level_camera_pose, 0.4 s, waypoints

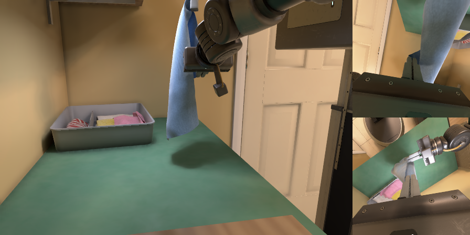R 48 -129 736, 0 98 -21, -13 -20 -97, 2. L 67 46 712, -7 37 93, -100 0 -8, 2. Base. Camera 301, 0 24 97, 100 0 0
R512468434500598479487480403002 L517512428493537593400500492002 B500500500

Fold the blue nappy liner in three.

R512468434500598480487480403000 L517512428493537593400500492000
